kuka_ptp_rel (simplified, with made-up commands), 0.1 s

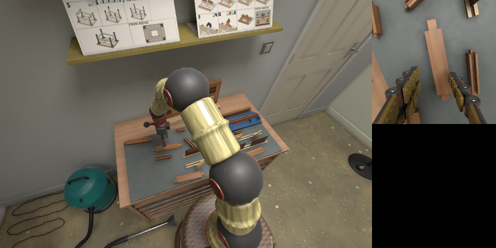R joints -10 23 32 90 -1 35 117, 592 98 98, 0 -1 -100, -96 28 0, 50. Torso joints 264. Camera 48 166 948, 57 -22 -79, -36 -93 0

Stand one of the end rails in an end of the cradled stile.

PTP_REL {A1 -0.27, A2 -0.10, A3 0.28, A4 0.33, A5 -0.37, A6 -0.66, A7 -1.36}
